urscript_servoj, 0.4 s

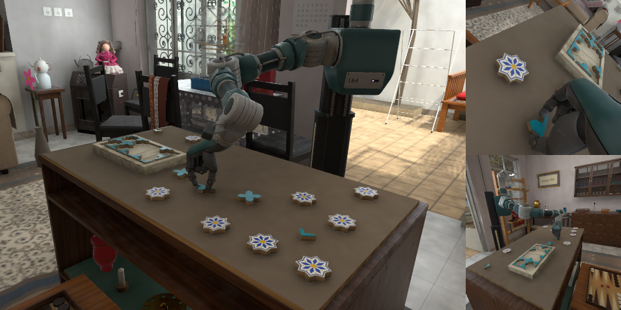R joints 62 63 -69 74 -127 109 -47, 483 -524 859, 0 0 -100, -60 -80 0, 15, tips 15 26 125, 15 68 126, 6 43 74, -10 40 66, -22 39 60. Torso joints 667. Base. Camera 1310 -495 1229, -94 5 -33, 5 100 3
servoj([1.0871, 1.0991, -1.2033, 1.2925, -2.2214, 1.9078, -0.8158])
rq_move(215)
set_thumb([0.015, 0.026, 0.125])
set_index([0.015, 0.068, 0.126])
set_middle([0.006, 0.043, 0.074])
set_ring([-0.010, 0.040, 0.066])
set_little([-0.022, 0.039, 0.060])
set_torso([0.667])
set_base([0.000, 0.000, 0.0000])

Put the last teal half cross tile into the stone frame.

servoj([1.0724, 1.0933, -1.2077, 1.2847, -2.2221, 1.8887, -0.8077])
rq_move(244)
set_thumb([0.015, 0.033, 0.125])
set_index([0.016, 0.059, 0.126])
set_little([-0.021, 0.039, 0.059])
set_base([0.000, 0.000, 0.0001])
